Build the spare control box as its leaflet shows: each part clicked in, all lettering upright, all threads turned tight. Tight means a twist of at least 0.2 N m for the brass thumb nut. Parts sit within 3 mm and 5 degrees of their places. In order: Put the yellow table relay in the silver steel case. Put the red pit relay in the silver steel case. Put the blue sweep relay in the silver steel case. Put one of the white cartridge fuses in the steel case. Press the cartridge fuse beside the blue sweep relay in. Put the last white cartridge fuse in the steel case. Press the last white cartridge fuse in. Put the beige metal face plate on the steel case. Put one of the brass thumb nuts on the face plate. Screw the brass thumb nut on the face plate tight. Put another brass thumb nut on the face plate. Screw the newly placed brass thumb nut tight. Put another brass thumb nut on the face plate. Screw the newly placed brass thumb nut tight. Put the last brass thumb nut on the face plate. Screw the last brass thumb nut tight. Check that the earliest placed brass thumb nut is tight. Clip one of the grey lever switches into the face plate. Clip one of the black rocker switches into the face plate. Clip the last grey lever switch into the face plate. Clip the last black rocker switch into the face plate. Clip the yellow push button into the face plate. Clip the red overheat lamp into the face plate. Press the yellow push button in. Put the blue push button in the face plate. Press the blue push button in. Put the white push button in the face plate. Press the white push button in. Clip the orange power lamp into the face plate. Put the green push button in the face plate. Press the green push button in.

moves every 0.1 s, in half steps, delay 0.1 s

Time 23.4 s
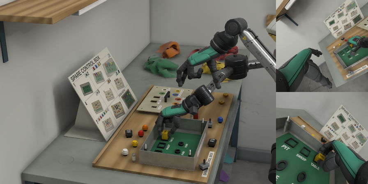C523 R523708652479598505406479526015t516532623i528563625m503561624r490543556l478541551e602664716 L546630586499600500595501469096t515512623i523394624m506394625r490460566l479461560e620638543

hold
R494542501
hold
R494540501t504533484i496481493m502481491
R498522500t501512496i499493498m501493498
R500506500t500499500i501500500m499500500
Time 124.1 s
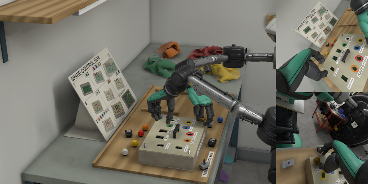C523 R561697658500600500553500415032t507525623i523571625m506571626r490540566l479539560e603658733 L518674614500600501568500427031t515476624i523431626m507431625r490460566l478461559e598652551

R530498508t507495501
R529498494t509500501
R525500483t508504500
R515500473t506508500
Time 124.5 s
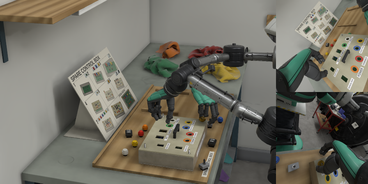C523 R566697659500600500552500415044t513512625i523571625m506571626r490540566l479539560e605659739 L518674615500600501568500427031t515476624i523431626m507431625r490460566l478461559e598652551

R504500467t503511499
R490498469t499512499
R477500476t494511499
R469498488t489512499
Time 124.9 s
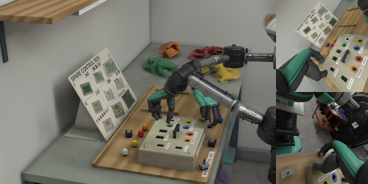C523 R566697654501600501552500415039t529517625i523571625m506571626r490540566l479539560e604659735 L518673615500600500568500427031t515476624i523431626m507431625r490460566l478461559e598652551

R467498500498498502500t485509499
R471500516t485499500
R483504526t488493501e502494510
R498502531t492490501
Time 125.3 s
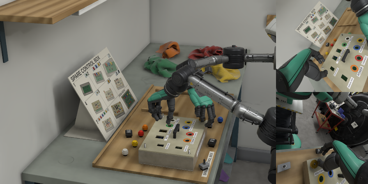C523 R561697655500600500553500415021t515535622i523571625m506571626r490540566l479539560e603659731 L518674614500600501568500427031t515476624i523431626m507431625r490460566l478461559e598652551

R510500531t497487502
R521502522t502487502
R527502513t508490502
R525500515t511496502
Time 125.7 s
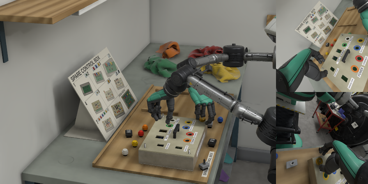C523 R563697660500600500553500415038t503519623i523571625m506571626r490540566l479539560e604659737 L517674614500600501568500427031t515476624i523431626m507431625r490460566l478461559e598652551

R516498521t512502501
R507498515t507504501
Rt502505500
R500500500
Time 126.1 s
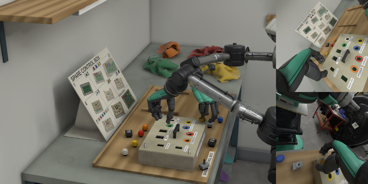C523 R566697663500600500553500415038t516519625i523571625m506571626r490540566l479539560e606659742 L518674615500600501568500427031t515476624i523431626m507431625r490460566l478461559e598652551

hold
R498500500
R479500496
R464500493
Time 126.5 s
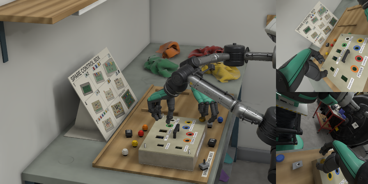C523 R565697663500600500553500415035t516522625i523571625m506571626r490540566l479539560e606659741 L518674615500600501568500427031t515476624i523431626m507431625r490460566l478461559e598652551

R472498493
hold
R500498500
hold
